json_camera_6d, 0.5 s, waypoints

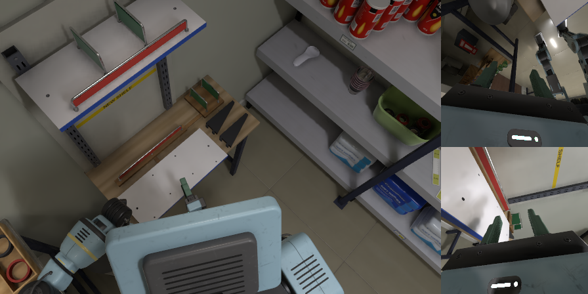R -137 140 1334, -41 -83 39, 3 -44 -90, 55. L -349 340 1263, -13 66 74, 97 24 -4, 69. Base. Camera 1417, 6 -38 -92
{"right": {"position": [-0.137, 0.140, 1.334], "rotation": [-0.912, 0.355, -0.205, 0.032, -0.439, -0.898], "gripper": 0.055}, "left": {"position": [-0.349, 0.340, 1.263], "rotation": [0.207, -0.711, 0.672, 0.969, 0.242, -0.042], "gripper": 0.069}, "base": [0.000, 0.000, 0.000]}

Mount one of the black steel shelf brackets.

{"right": {"position": [-0.137, 0.139, 1.334], "rotation": [-0.912, 0.355, -0.206, 0.032, -0.439, -0.898], "gripper": 0.055}, "left": {"position": [-0.349, 0.340, 1.262], "rotation": [0.208, -0.712, 0.671, 0.969, 0.242, -0.043], "gripper": 0.069}, "base": [0.032, -0.052, -0.047]}
